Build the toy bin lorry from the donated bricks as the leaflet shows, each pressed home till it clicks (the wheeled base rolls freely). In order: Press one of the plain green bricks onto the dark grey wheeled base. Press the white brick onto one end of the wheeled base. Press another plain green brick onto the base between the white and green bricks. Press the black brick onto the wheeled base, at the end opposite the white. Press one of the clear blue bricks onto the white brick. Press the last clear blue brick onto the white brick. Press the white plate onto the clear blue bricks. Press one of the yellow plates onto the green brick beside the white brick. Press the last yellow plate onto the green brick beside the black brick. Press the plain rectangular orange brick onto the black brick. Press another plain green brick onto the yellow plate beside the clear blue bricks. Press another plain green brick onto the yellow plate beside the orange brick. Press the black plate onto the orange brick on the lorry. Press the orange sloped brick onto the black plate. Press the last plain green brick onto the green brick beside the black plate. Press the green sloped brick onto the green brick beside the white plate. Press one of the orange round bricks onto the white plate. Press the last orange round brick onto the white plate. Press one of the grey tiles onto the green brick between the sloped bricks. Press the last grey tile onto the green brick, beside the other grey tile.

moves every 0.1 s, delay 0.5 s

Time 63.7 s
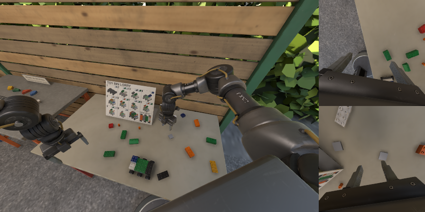C544 R516661363500600499573500432053e566559349 L394634304500600500563500578110e360531265

R540506543500511500500
R537507541500510500500
R534510537501509500500
R524512526501506500500
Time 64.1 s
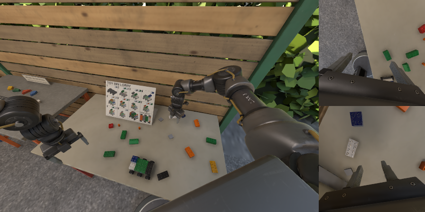C544 R532663380500600500563500422053e572560348 L393634304500600500563501578110e360532265

R513511516
R506507506
hold
hold
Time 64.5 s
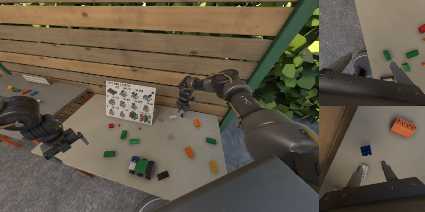C544 R547666396500600499552499414053e570565348 L393634304500600500563501578110e360532265

R500500500
hold
R499505500
R499514499500499500500
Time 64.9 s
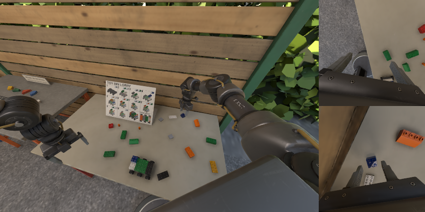C544 R551669400500600500550500413053e567569348 L394634304500600500563501578110e360532265

R499520498
R500519499
R500513500
hold
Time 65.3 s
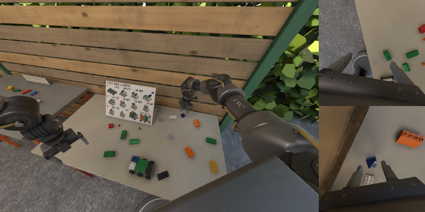C544 R551669400500600500550500413053e566570348 L393634304500600500563501578110e360532265

hold
hold
R500499500500500500466
hold
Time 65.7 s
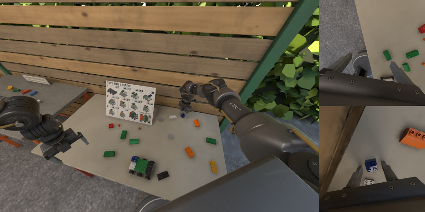C544 R550676400500600500550500414053e563575347 L394634304500600500563501578110e360532265

R500500500
hold
hold
hold
hold
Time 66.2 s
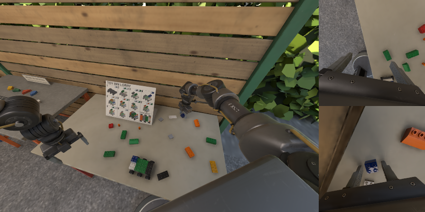C544 R550676400500600500550500414053e563576347 L394634304500600500563501578110e360532265

hold
R500487500
R498475497500499500500
R488468486500496500500
R476471471500493500500e526466502
R467478461500491500500
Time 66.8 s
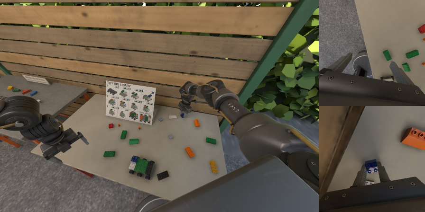C544 R550676400500600500550500414030e563576347 L394634304500600500563501578110e360532265

R462486455499491500500
R460493454499490500500
R459495454499490500500
R459495453500490500500
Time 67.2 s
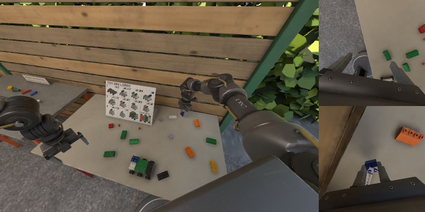C544 R546666395500600500554500416030e571565348 L393634304500600500563501578110e360532265

R459495453500490500500e484495502
R459495453499490500500e479495502
R460495454499490500500e472496503
R460494454499490500500e470499502
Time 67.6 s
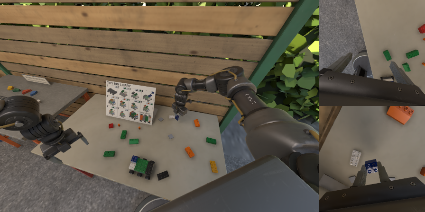C544 R531662377500600500565500424030e573560348 L394634304500600500563501578110e360531265

R459494453500490500500
R459494453500490500500
R460495454500490500500
R459495453499490500500
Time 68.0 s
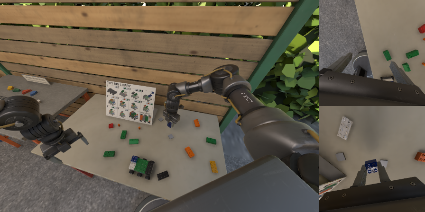C544 R517660362500600500573500432030e568559349 L393634304500600500563501578110e360531265

R459495453499490500500e452501493
R460494453499490500500e451497491
R460494454500490500500
R460494454500490500500
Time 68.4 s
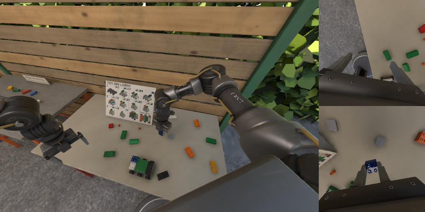C544 R501658344500600501582500443030e555559349 L393634304500600500563501578110e360532265

R460494454500490500500
R463496456500490500500
R465498460500491501500
R470501467500493501500
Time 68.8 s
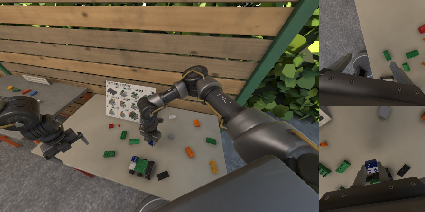C544 R483655323501600500590500456030e532558345 L394633304500600500563501578110e360531265

R478504474500495500500
R485505482
R491505489
R496503495
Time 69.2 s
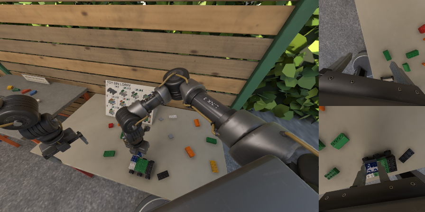C544 R468653306500600500595500468030e513559338 L394633304500600500563501578110e360531265

hold
hold
hold
hold
